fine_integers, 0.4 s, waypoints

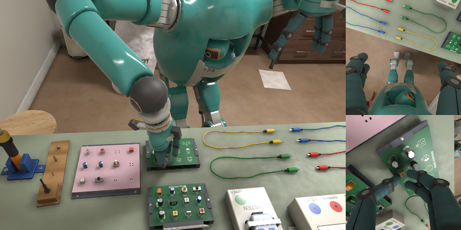R 466 -339 47, -5 26 -96, -76 61 21, 9, tips 0 -14 145, 12 14 146, -12 9 145. L 439 -2 297, 0 0 -100, 0 -100 0, 126, tips 0 75 145, 12 -74 147, -12 -74 147. Camera 815 -505 547, -67 32 -68, 37 93 7
46583,-33871,4688,-12952,27640,4002,892,0,-1433,14489,1151,1406,14632,-1151,932,14480,43921,-249,29700,31409,5,-12,12610,0,7514,14545,1151,-7403,14656,-1152,-7403,14656

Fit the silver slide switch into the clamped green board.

46552,-37547,6517,-12941,27647,4005,1127,0,-1412,14436,1151,1341,14678,-1151,1371,14644,43913,-250,29705,31409,6,-11,12610,0,7514,14545,1152,-7403,14656,-1152,-7403,14656
